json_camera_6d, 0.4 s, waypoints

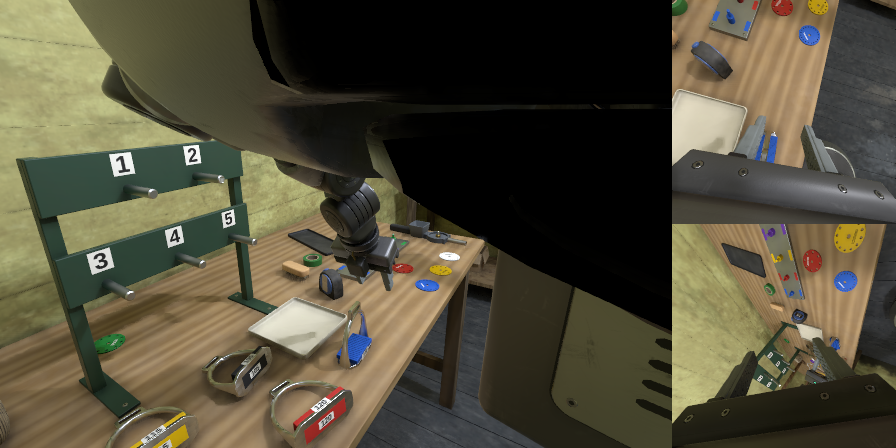R 333 -143 899, -80 57 19, 52 81 -26, 77. L 78 114 686, 27 67 69, 87 14 -48, 50. Base. Camera 1229, -2 -95 -32
{"right": {"position": [0.333, -0.143, 0.899], "rotation": [0.305, 0.111, 0.946, 0.517, 0.815, -0.262], "gripper": 0.077}, "left": {"position": [0.078, 0.114, 0.686], "rotation": [0.421, -0.726, 0.544, 0.866, 0.144, -0.478], "gripper": 0.050}, "base": [0.000, 0.000, 0.000]}

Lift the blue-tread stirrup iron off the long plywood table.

{"right": {"position": [0.321, -0.135, 0.896], "rotation": [0.258, 0.055, 0.965, 0.518, 0.835, -0.186], "gripper": 0.074}, "left": {"position": [0.062, 0.122, 0.668], "rotation": [0.408, -0.727, 0.552, 0.875, 0.139, -0.464], "gripper": 0.050}, "base": [0.000, 0.000, 0.001]}
